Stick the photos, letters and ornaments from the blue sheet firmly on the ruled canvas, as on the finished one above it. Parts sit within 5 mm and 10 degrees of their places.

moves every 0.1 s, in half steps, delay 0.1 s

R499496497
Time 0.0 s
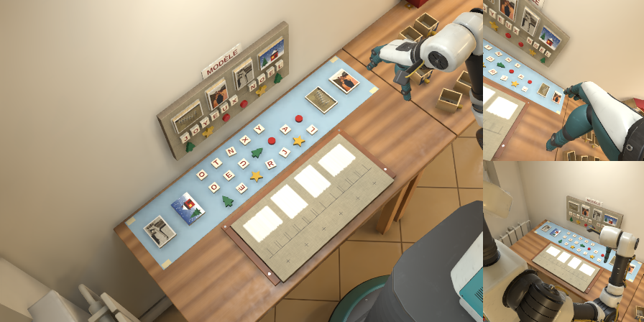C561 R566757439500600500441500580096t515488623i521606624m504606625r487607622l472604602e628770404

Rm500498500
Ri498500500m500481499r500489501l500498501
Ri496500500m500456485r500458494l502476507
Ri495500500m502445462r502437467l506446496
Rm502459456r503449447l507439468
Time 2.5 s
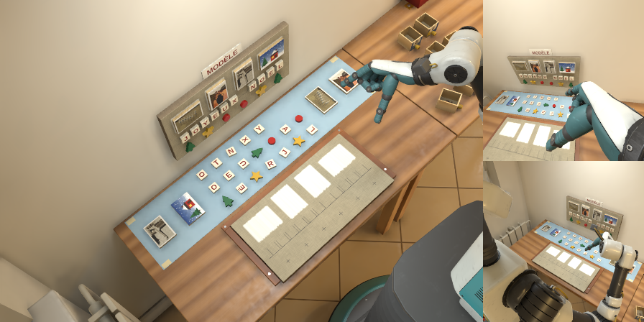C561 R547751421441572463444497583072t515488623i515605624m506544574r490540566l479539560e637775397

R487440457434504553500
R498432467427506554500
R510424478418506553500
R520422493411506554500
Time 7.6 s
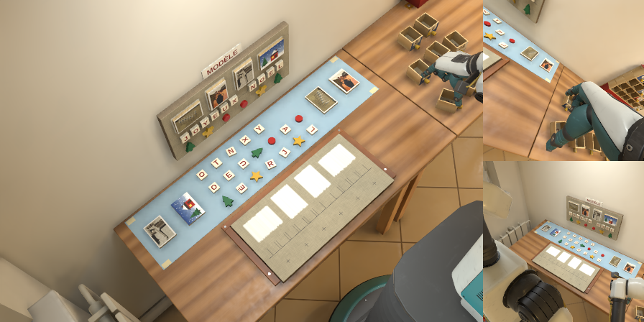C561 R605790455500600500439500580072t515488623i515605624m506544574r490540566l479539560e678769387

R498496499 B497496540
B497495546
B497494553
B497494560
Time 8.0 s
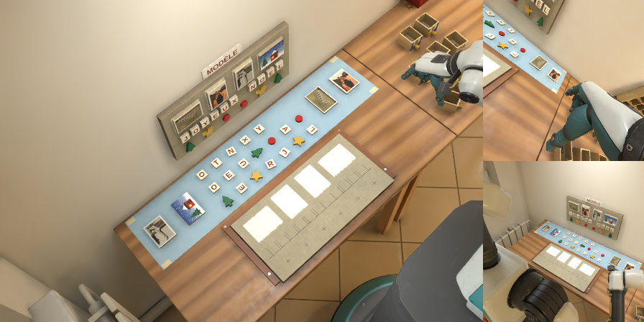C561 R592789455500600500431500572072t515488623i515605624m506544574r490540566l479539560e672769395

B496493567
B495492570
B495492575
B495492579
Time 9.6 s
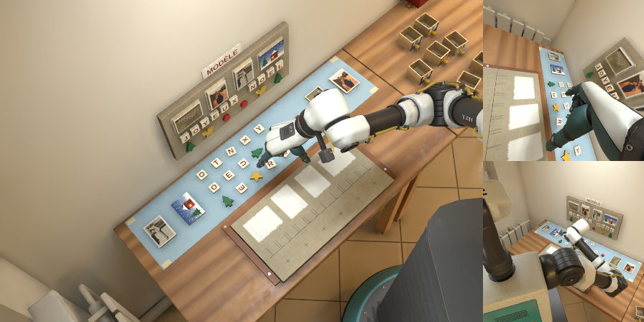C561 R501789403500600500400500490072t515488623i515605624m506544574r490540566l479539560e597769428

B496494556
B497495550
B498495542
B498496534
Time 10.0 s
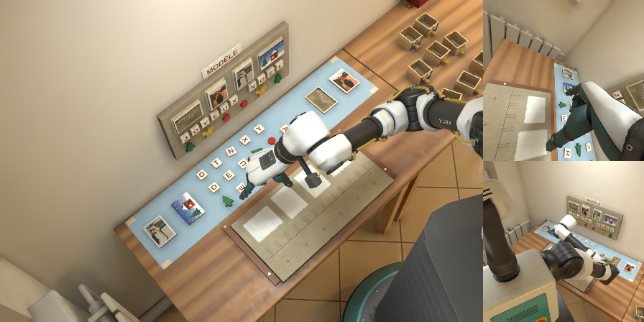C561 R491789385500600500404500474072t515488623i515605624m506544574r490540566l479539560e581769426

B498497526
B499498519
B499499511
hold
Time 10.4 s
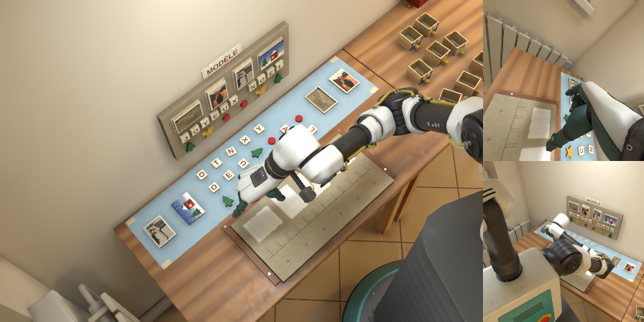C561 R487789375500600500406500466072t515488623i515605624m506544574r490540566l479539560e573769424

hold
hold
hold
R494502503t500504501i500496501
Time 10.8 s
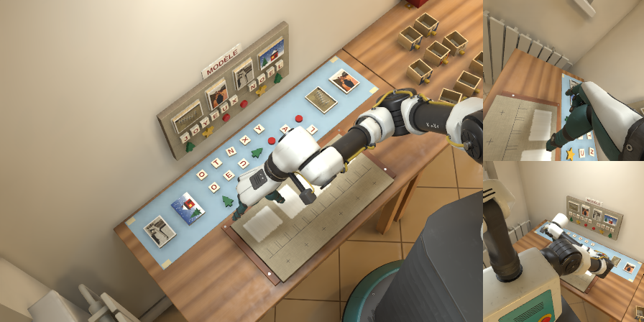C561 R487789374500600500406500465072t515488623i515605624m506544574r490540566l479539560e573769424

R488506509500498500500t500512501i500489501
R483510514501496498500i500488501
R481514517501494498500t500511499i500487495
R475516521501492498500t500510494i500487488
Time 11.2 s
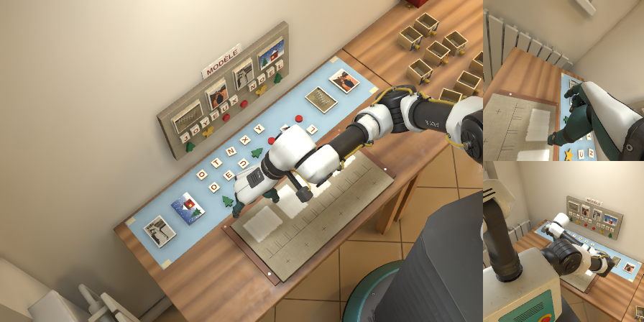C561 R485791376500600500407500464057t515498624i516595625m506544574r490540566l479539560e572767426

R470520525501490498500t500513487i500487483
R467526527502488496500t501512484i501490487
R465530531502484496500t501510488i501497494
R464534533502482496500t500505494i500497499
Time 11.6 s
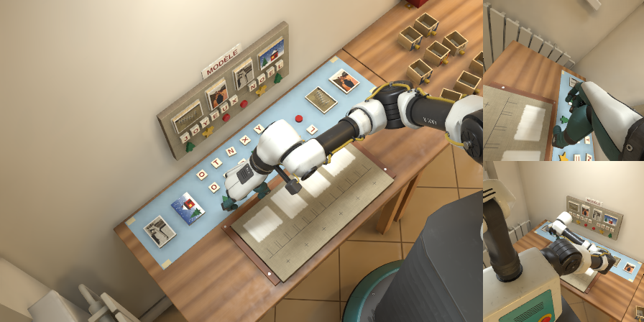C561 R479796382502600501410502458033t516513613i516578609m506544574r490540566l479539560e570765427

R463536534504482497500t500503498
R464540533505482496500t500501499i500496499r500500499l500500499
R468542530505482496500i500499500r499500500
R472542526502484496500
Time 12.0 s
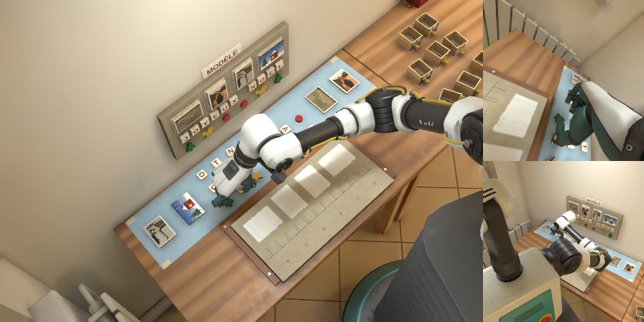C561 R471804389505600503416506446026t516518607i516574608m506544574r490540566l479539560e565766423

R474540522502486496500i500501500
R479538518503488499500i500501500
R486536513503490499500r501500500
R492532510503492499500
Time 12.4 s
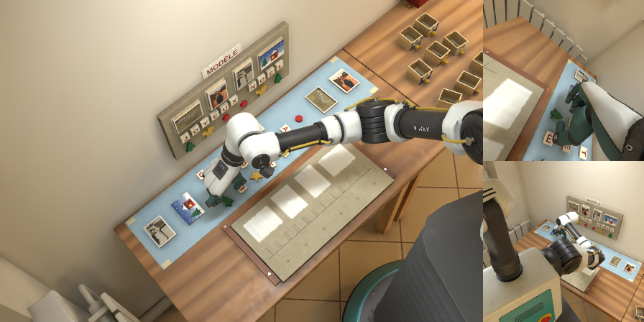C561 R466812394507600505422509438026t516519606i516575607m506544574r489540566l478539559e559767417

R494524506
R496520503502496501500
R497518501
R500510500500498500500
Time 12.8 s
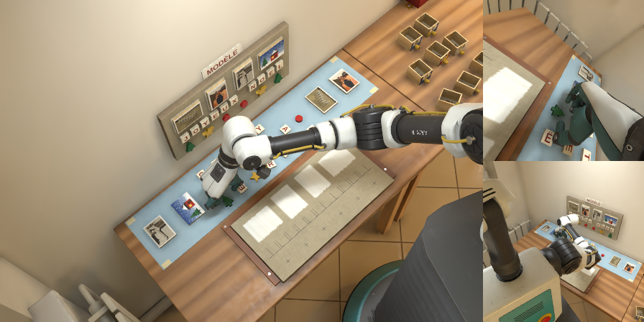C561 R464819396508599507425510435026t516519606i516575607m506544574r490540566l479539559e557769413

hold
hold
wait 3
R504496502
hold
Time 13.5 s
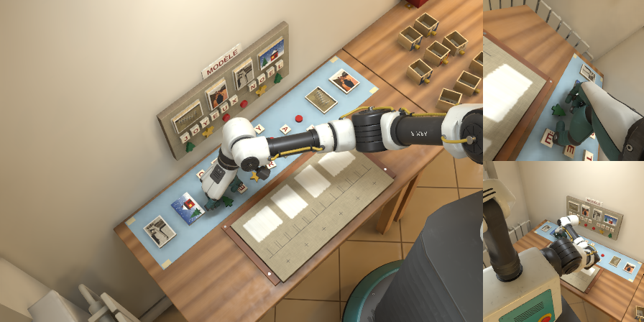C561 R464820396508599507425510434026t516519606i516575607m506544574r490540566l479539559e557769412

R503496499
Rl500500501
hold
R501498498
R502512496
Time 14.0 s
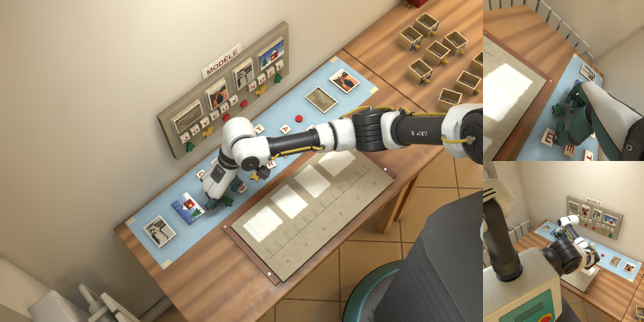C561 R464820396508599507425510434026t516519606i516575607m506544574r490540566l478539560e557769413

R500526496
R500526496
R499516497
hold
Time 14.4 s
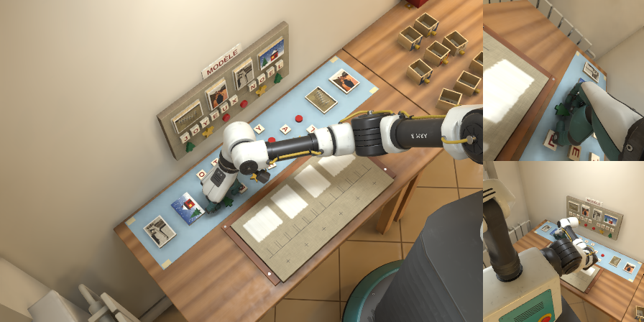C561 R464825396507600506425510434025t516519606i517574607m506544574r490540566l478539560e556770410

hold
R504504500
Ri499503502
Ri499503503
R504502500t500504500i500497502
R504496500
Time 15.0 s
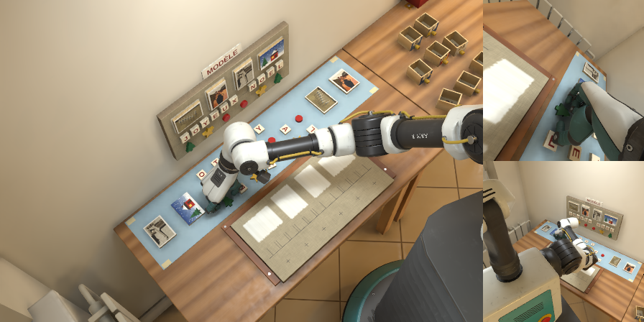C561 R463825395507600506425509434025t516519606i517573606m506544574r490540566l478539560e556770410

R506494501i500496501
Rt501502500i501496500
R503496499t501503500i501495500
Rt501503500i501495500
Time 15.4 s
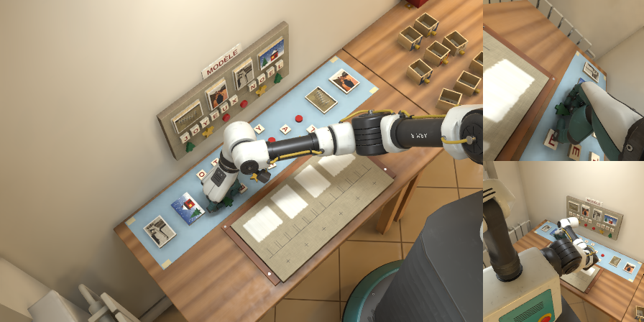C561 R464825396507600507425510434018t517523606i517569607m506544574r490540566l478539560e557770411

Rt500503500i500495500
Rt500503500i500495500
Rt500503500i500495500
Rt500503500i500495500
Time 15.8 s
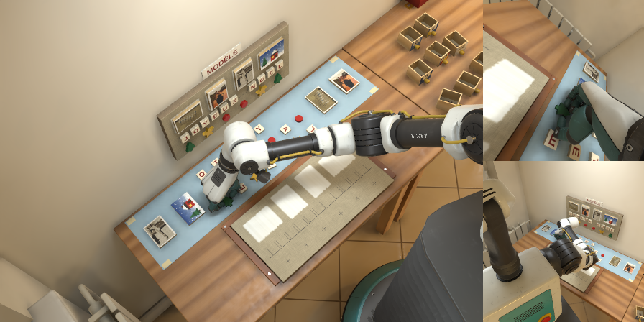C561 R464825396508599507425510434011t517527606i518563608m506543574r490540566l478539560e556770410

R503496499t500504500i500500499
Rt500504500i500501500
Rt500504500
Rt500504500
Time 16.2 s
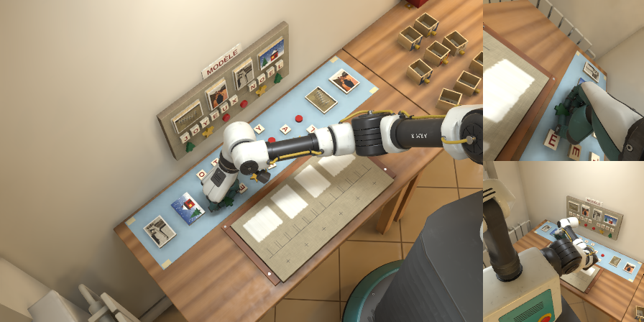C561 R464825396508599507425510434006t517531606i518562608m506543574r490540566l478539560e556770410

hold
Rt500499499i500498499
Rt501501498i501495498m500500499r500500499l501500498
R503492499t501503498i501493497m500500497r500500497l501500497
R503488499t501505498
R503484499t501506498i501494497m500500497r500500497l501500497
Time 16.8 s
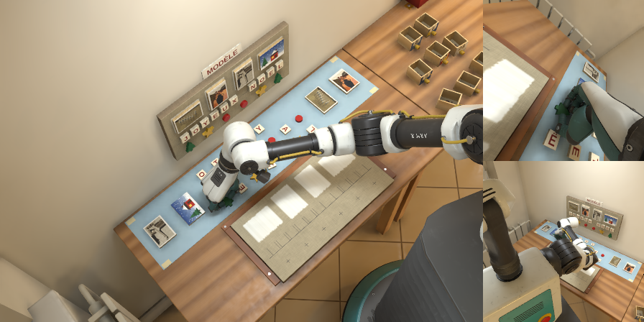C561 R464824396508599507425510434005t518533606i518562608m506544573r491540565l479539558e556770411

R505478496m500500497r500500497
R509466491t500506498i501495498m500500497l500500498
R521454478t500503499i501497499m500500497r499500497l500500498
R542448457499500502500i500497499m500500497
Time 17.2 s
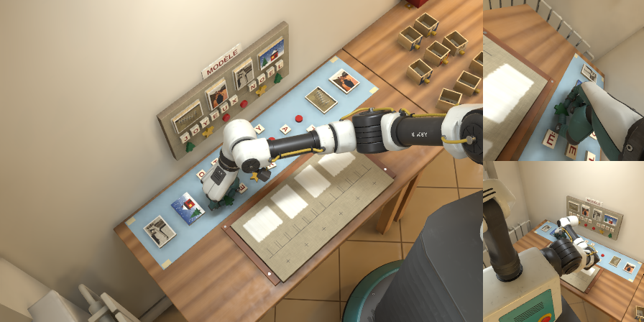C561 R464821395507599507425510434005t518533606i518561608m506544569r491540561l479539555e557769412

R561452435496500503500r500501498l500501499
R575462420495500504500t500503498
R583474411495500504500t500504498i501496498l500501499
R588486407495500504500m500501499r499501499l500501499
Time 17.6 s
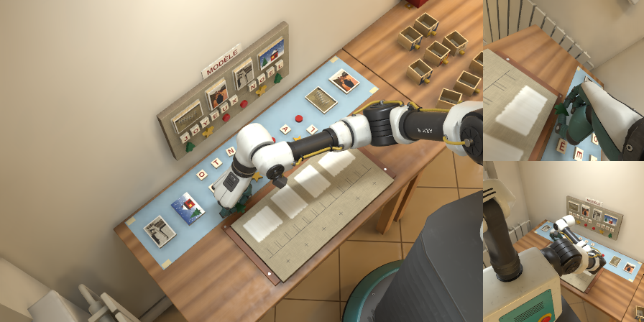C561 R475812384505600505425508434005t518533607i518561608m506544566r490541559l479540554e566771418

R585496407495500504500t500505498i501495498m500501498r499501498l500501498
R584504409495500504500t500506497i501494497
R576510416495500504500m500500498r500501498
R564514428496500503500
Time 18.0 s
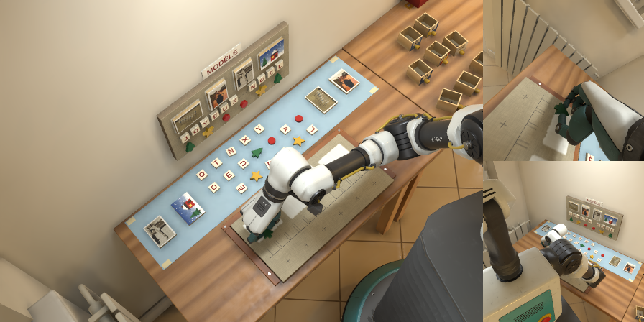C561 R492811365502600502425503434005t517533606i518561608m506545564r490542557l478541552e579780411

R551520444497500501500r500501499
R535524462
R519520478
hold
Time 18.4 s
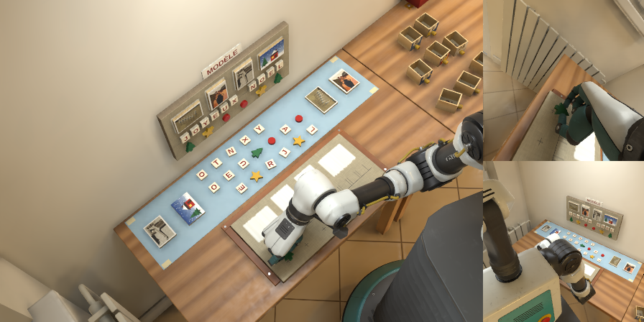C561 R502815354500600500425500434005t517533606i518561608m506544563r490543556l478541552e591789395

R502502496
hold
hold
hold
